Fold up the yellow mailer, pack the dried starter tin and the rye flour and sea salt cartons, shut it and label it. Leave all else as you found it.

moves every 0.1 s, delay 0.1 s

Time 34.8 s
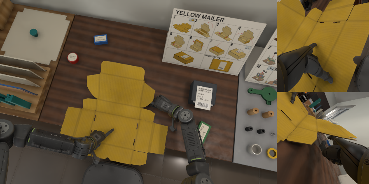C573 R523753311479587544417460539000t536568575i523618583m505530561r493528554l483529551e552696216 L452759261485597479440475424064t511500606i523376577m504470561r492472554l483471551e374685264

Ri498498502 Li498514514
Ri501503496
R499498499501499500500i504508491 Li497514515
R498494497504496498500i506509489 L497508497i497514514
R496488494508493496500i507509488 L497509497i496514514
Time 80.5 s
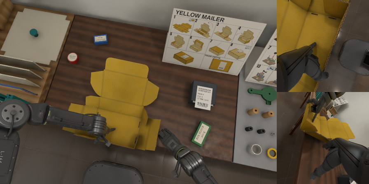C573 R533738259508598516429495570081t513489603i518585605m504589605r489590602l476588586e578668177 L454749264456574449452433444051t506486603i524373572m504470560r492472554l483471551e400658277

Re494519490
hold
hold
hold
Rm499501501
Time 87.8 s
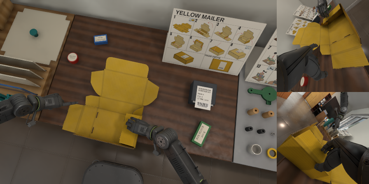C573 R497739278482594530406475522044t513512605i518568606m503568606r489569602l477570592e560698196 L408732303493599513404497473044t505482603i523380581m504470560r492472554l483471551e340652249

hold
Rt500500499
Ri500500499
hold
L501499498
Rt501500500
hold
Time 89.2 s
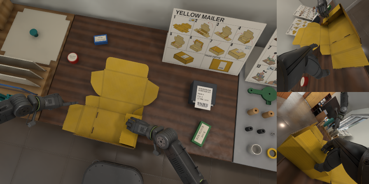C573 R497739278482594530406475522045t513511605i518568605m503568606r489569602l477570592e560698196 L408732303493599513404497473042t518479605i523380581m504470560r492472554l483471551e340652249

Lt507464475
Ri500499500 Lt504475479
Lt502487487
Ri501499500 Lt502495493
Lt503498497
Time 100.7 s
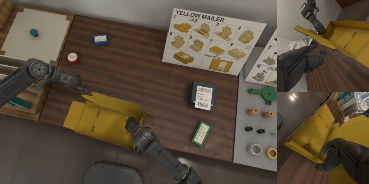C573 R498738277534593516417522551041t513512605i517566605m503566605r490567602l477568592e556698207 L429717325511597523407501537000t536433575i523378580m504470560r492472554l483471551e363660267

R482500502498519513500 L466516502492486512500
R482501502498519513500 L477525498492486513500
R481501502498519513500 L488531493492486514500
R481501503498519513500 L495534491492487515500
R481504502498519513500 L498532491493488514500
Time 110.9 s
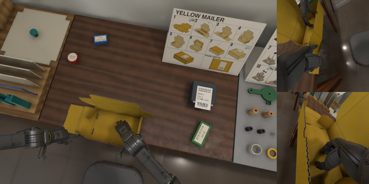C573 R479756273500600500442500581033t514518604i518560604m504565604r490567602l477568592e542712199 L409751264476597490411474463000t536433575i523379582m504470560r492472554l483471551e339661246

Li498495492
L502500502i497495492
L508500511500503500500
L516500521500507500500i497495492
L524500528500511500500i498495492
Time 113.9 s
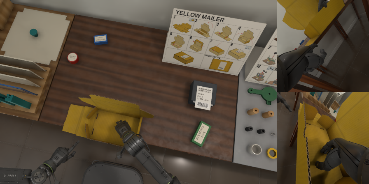C573 R479756273500600500442500582033t514518604i518560604m504566604r490567602l477568592e542713199 L412773249512597520444524420000t536433575i522380581m504470560r492472554l483471551e337684229

L501503501
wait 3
L501500501
L501500502
hold
hold
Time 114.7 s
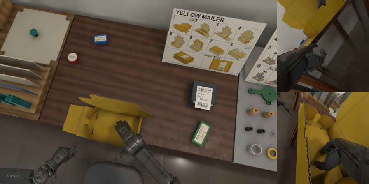C573 R479756273500600500442500582033t514518604i518560604m504566604r490567602l477568592e542713199 L412774249513597521444525421000t536433575i522380581m504470560r492472554l483471551e339686229

hold
L502501508501500499500
L503502515502500499500
L505503521503500498500
L505503523503500498500
L505503522503500498500
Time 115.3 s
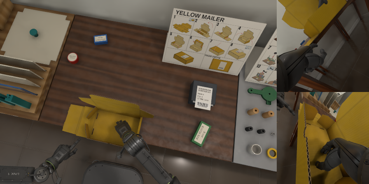C573 R479756273500600500442500582033t514518604i518560604m504566604r490567602l477568592e542713199 L413775253514596523445527421000t536433575i522380581m504470560r492472554l483471551e339687230

L505501520503501498500
L503492514501501499500
L500482508499503501500
L498474506496506503500
L498469507494511505500i500500501e487468507
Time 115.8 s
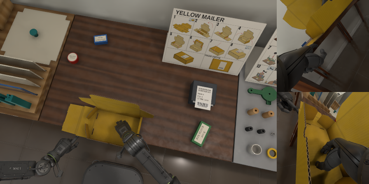C573 R479756273500600500442500582033t514518604i518560604m504566604r490567602l477568592e542713199 L414773261517595525444530423000t536433575i523380581m504470560r492472554l483471551e340686231

L499468510492514508500i499499500
L500468510491516509500i498498498
L503470510490517511500i498494493
L506471509490518511500i498491488
L509472508491518512500i499490487
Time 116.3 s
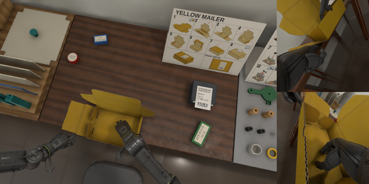C573 R480756274500600500442500582032t514518604i518561604m503566604r490567602l477568592e542713199 L412761264508599511427513433000t536433575i522382585m504470560r492472554l483471551e335672235

L511475508492518512500i501495493
L511477512494518510500i504495493
L509479517497518507500i507496493
L500481526502516503500i510496493e503480510
L490481535506513499500i510497493e496484498
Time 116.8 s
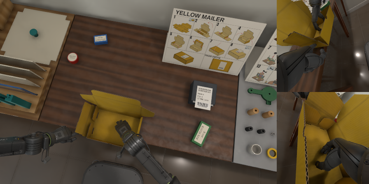C573 R480756274500600500442500582032t514518604i518561604m503566604r490567602l477568592e542713199 L416750268493600501411495455000t536433575i522376577m504470560r492472554l483471551e339661246

L484479540509510497500i507497493e491486490
L483476541510508496500i500498496e491487489
L486477537510506496500i493498498e493490491
L489481531508504497500i486499499e495494493
L494488519505503498500i486500500
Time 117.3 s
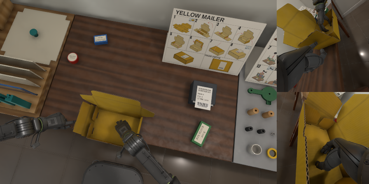C573 R480756274500600500442500582032t514518604i518561604m503566604r490567602l477568592e542713199 L410741284498599514405502469000t536433575i528374574m504470560r492472554l483471551e336654243

L497494509i486504503
Li493507508
Li503508510
Li513511512
Li513509509
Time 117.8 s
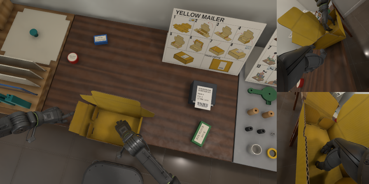C573 R480756274500600500442500582032t514518604i518561604m503566604r490567602l477568592e542713199 L408738290500598518404505472000t536433575i512380581m504470560r492472554l483471551e336653242

Li513504504
Li514496495
L501500499i510490489
Li502487485
Li489488485
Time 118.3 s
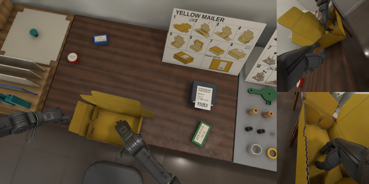C573 R480756274500600500442500582032t514518604i518561604m503566604r490567602l477568592e542713199 L408738289500598518404505472000t536433575i533384585m504470560r492472554l483471551e336653242

Li487492490
Li486495492
Li486498493
Lt496531524i494537529m499484534r499489533l500496524
Lt479560530i500573532m499462544r497460547l496476540
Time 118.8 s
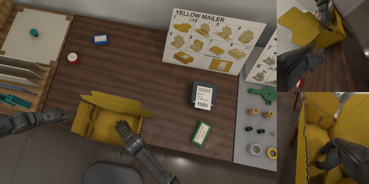C573 R480756274500600500442500582032t514518604i518561604m503566604r490567602l477568592e542713199 L408738289500598518404505472000t536433575i516373572m504470560r492472554l483471551e336654242

Lt480563526i504567528m499451539r497448542l492449535
Lt482548510i504521508m499459516r499454519l494446514
Lt490531499i502485501m500471503r500470503l500461496
Li501476499m500482500r500485500l502488496
Lm500486499r500491499l500494497
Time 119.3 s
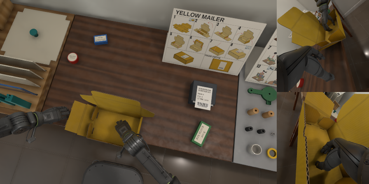C573 R480756274500600500442500582032t514518604i518561604m503566604r490567602l477568592e542713199 L408738289500598518404505472064t516501605i517427607m503421606r490420603l476419589e336653242

Lt499504499i500492498m500490498r500496499l500497498
hold
hold
Lm500499500
Lm500501500e499505497
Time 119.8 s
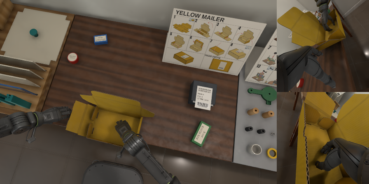C573 R480756274500600500442500582032t514518604i518561604m503566604r490567602l477568592e542713199 L408738289500598518404505472080t513510603i518413605m503405604r490410602l477415587e336654242

Lm501502500e497511493
Lm501503500e496514491
Lm501503500e496515490
Lm500503501e496514490
Le497516490
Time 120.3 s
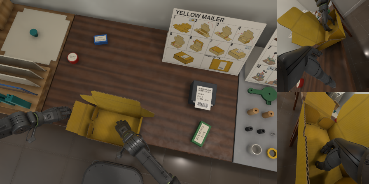C573 R480756274500600500442500582032t514518604i518561604m503566604r490567602l477568592e542713199 L408738289500598518404505472080t513510603i518413605m504408604r490410602l477415587e334658240

Le497515490
Le498515491
Le498514491
Le499515491
Le499516490
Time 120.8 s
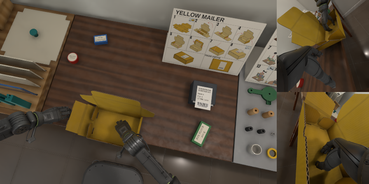C573 R480756274500600500442500582032t514518604i518561604m503566604r490567602l477568592e542713199 L408738289500598518404505472080t513510603i518413605m504410605r490410602l477414587e333664235

Le500517490
Le500518489
Le501519489
hold
hold
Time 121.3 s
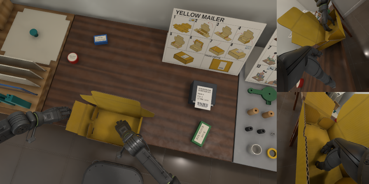C573 R480756274500600500442500582032t514518604i518561604m503566604r490567602l477568592e542713199 L408738289500598518404505472080t513510603i518413605m504410605r490410602l477414587e333672231

hold
hold
L510496502501503499500t500498501i500502501m500502500r500503500l500503502
L518492503502507498500t500493501i500508501m500508500r500508500l500507504
L526489505503510497500t500488501i500512500m500512500r500512500l500511504
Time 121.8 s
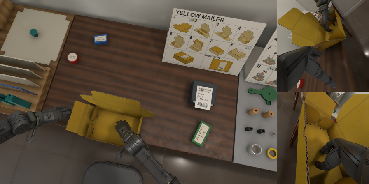C573 R480756274500600500442500582032t514518604i518561604m503566604r490567602l477568592e542713199 L410737289501598519404506474080t513510604i518414605m504412605r490412602l477416588e333673230

L529487506504512496500t500488501i500510500m500511500r500512500l500511503
L530487505504512496500i500509499m500511499r500512500l500505501
L530487505503513495500i500504500m500510500r500505500l500502500
L530489503503513495500t499497498i500504500m500505500r500505500l499500499
L529491502503514494500t499493499i500504500m500504500r500504500l499499499
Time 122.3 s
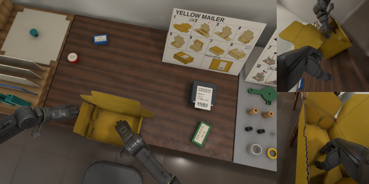C573 R480756274500600500442500582032t514518604i518561604m503566604r490567602l477568592e542713199 L422731292511597523401513492054t513496605i517428605m504430605r490428602l478431593e338679235

L528493500503514493500t500491500i500508500m500503500l499498498
L526494499502515492500t502474497i500517498m500509499
L525498498501513491500t504461488i500523495m500512497
L524501497501511491500t500504500i500495500m500497500l500499499
L523506497500508491500m500491501
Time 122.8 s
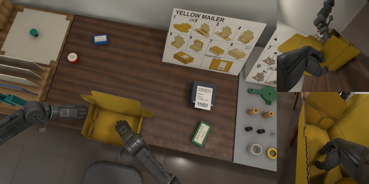C573 R480756274500600500442500582032t514518604i518561604m503566604r490567602l477568592e542713199 L434729291527594522404524513007t515465600i517448603m503441603r490431602l477430591e344685240

L522508497499507492500m500488502
L521511497498505493500m500491501
L520513497498504493500i500499500
L518515496499503495500m500498500
L516517497500502497500i500497501m500503500
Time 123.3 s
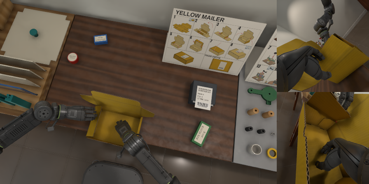C573 R480756274500600500442500582032t514518604i518561604m503566604r490567602l477568592e542713199 L444733290540590517409536522045t513489605i517434605m503428605r490431602l477430591e351693241

L514516497500501501500m500504500
L511515498501500505500i501495501
L510510498502500510500
L508506498503500512500
L505503499503500510500
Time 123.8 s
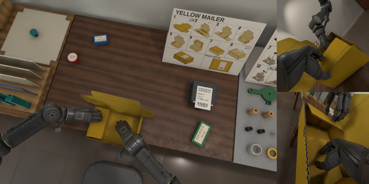C573 R480756274500600500442500582032t514518604i518561604m503566604r490567602l477568592e542713199 L448739289535592518408531523046t513490605i518431606m503431606r490431602l477430591e356696242

Li501499500
Li500499499
L501500500
Li500500499
hold
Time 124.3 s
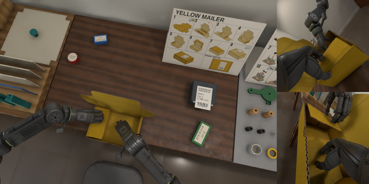C573 R480756274500600500442500582033t514518604i518561604m503566604r490567602l477568592e542713199 L449739288529594519406524524046t513490605i518430605m503431606r490431602l477430591e356695244

hold
L501505500501500505500i501501501
L502509498502500509500
L503514497503500514500
L503516496504500516500i500502500
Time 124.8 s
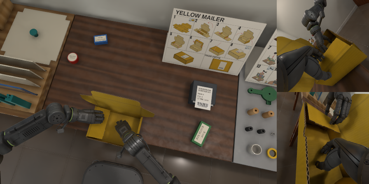C573 R480756274500600500442500582033t514518604i518561604m503566604r490567602l477568592e542713199 L449741288523595521405518524046t513490605i518430605m503431606r490431602l477430591e357695245

L502517497504500513500
L502517498503500509500i500502500
L501517499501500506500
L501516500501501505500
hold
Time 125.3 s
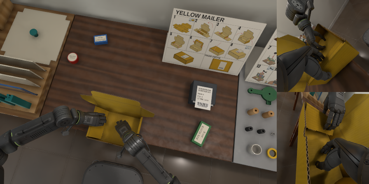C573 R480756274500600500442500582032t514518604i518561605m503566604r490567602l477568592e542713199 L449748287508597525403502524046t513490605i518432605m503431606r490431602l477430591e361696247

L501506501
hold
hold
L500501500t500499500
Lm500503500r500503500l500504500
L499500501502500504500t499500500m500505500r500505500l500506500
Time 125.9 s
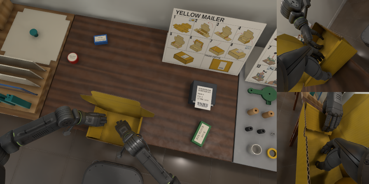C573 R480756274500600500442500582032t514518604i518561605m503566604r490567602l477568592e542713199 L449750287506596525403500525046t513490605i518432605m503431606r490431602l477430591e362697248

L498500502505500509500m500505500l500506500
L497500503508500514500m500505500r500505500l500506500
L496500503509501517500t501492499i500504499m500502499l500502500
L496500503511501518500m500502499
L496499503512502518500t501492499i499505500m500503499r500502500l500501500
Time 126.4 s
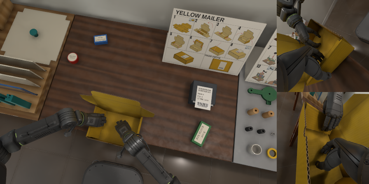C573 R480756274500600500442500582032t514519604i518561605m503566604r490567602l477568592e542713199 L448750288493594533404484525043t512489605i518432605m503435606r490438602l477438591e364697250

L497500502514504516500t500495500i499506500m500504500r500503500l500502500
L498500502515506514500t500496500
L498501500516507513500t500496500i500506500m500504500r500503500l500502500
L498502500516507513500t500496499i500507499m500504499r500503500l500503500
L497502500517507513500
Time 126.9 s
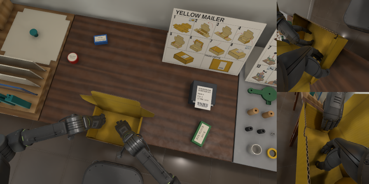C573 R480756274500600500442500582032t515519604i518561605m504566604r490567602l477568592e542713199 L446749289475581553413458525030t513480604i517434605m503438605r490441602l477439591e368697252

L497503501516507512500
L496504502515507511500
L496505502512506510500
L496505503508503508500
hold
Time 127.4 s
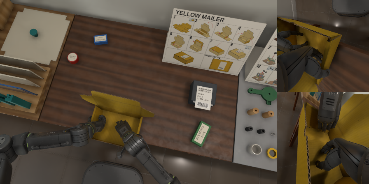C573 R480756273500600501442499582032t515519604i518562605m504567605r490567602l477568592e542713199 L446749289472563573423440522034t513482604i516431605m503439605r490444602l477442592e370698252

L495504503
hold
hold
hold
hold
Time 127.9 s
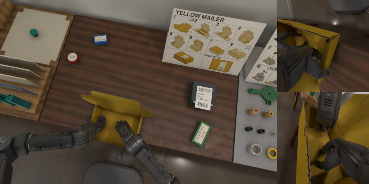C573 R480756273499600501442499582032t515519604i518562605m504567605r490567602l477568592e542713199 L446749289471560575425437521035t514483604i516431605m503439605r490444602l477442592e370699252

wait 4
L496506503
L496508503
L496510503
L495512503
L495513503
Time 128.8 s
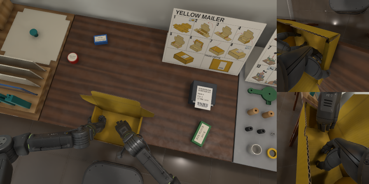C573 R480756273500600501442499582032t515520604i518562605m504567605r490567602l477568592e542713199 L446749289472560575425438521035t513484604i515432605m503440604r490444602l477442592e371699252

L495514503t500490499
L494515504500499503500
L494516504t502486499i503510500m501502501
Lt502484499i503511500
Lt503482498m501502500
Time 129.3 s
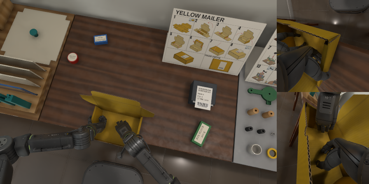C573 R480756273499600501442499582032t514520603i518563605m503567605r490567602l477568592e542713199 L447750289472559576425438521038t511488604i514434605m503442604r490444602l477442592e371699251

Lt503480498i503511499
Lt504478497i503511499m501502500
hold
Lt504477497i503512499
Lt504476496i503513498
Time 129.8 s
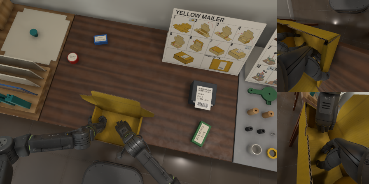C573 R480756273499600501442499582032t514521603i518563605m503567605r490567602l477568592e542713199 L447750289472559576425438521036t510488603i514435605m503443604r490444602l477442592e371699251

Lt504476496m500503500
Lt505475496i503513498
Lt505475495i502513498
hold
Lt504476494m501502499
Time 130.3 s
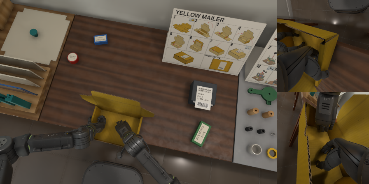C573 R480756273500600501442499582032t514520603i517562605m503567605r490567602l477568592e542713199 L446751289471559575425437521028t510482603i515439605m503445604r490444602l477442592e371699251

L500501502500500500500t504476494i502512497
hold
Lt504478494i501514497m500503499
L502504501i500515496m500503499
Li500516496m500504499
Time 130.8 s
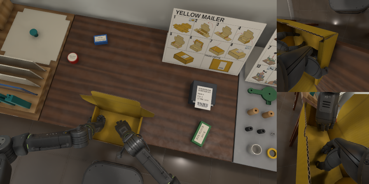C573 R479756273500600500442500582032t514518604i517561605m503565604r490567602l477568592e542713199 L445750290473560575424438521018t513473601i517440605m504446604r490444602l477442592e370699251

Lt502482494
L501500501500500500500t501481493
Lt501480493
L502501500t501476491i500518495m500506499r500502500l500502500
Lt501476490i500519494r500506500l500506500
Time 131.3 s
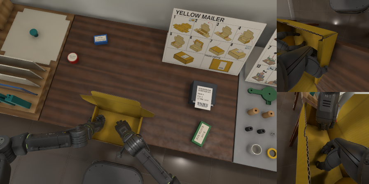C573 R480756274500600500442500582032t514518604i517561605m503565604r490567602l477568592e542713199 L445750290473560575424439522010t514470601i517444604m504449603r490444602l477442592e369698251

L501500500500500500500t501475489i500520493m500507498
Lt501474488i500521492m500508497
Lt501474487
Li500522491m501509496
Lt501473486i501523491m501510496
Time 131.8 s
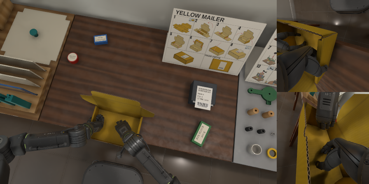C573 R480756274500600500442500582032t514518604i518561605m504565604r490567602l477568592e542713199 L445750290475561575423440523009t514468601i516444605m503449604r490449602l477448591e368698251

L502505500501498503500t500484493i501513496m500506498
L502513500501497505500t499499500i501500500m499501500
L500519498500497507500t497500500i497499500m499497501r500499500l500499500
Lt499500500i499497501m500496501r500498500l500498500
L501512499500498504500i500497500m500496500r500497500l500497500
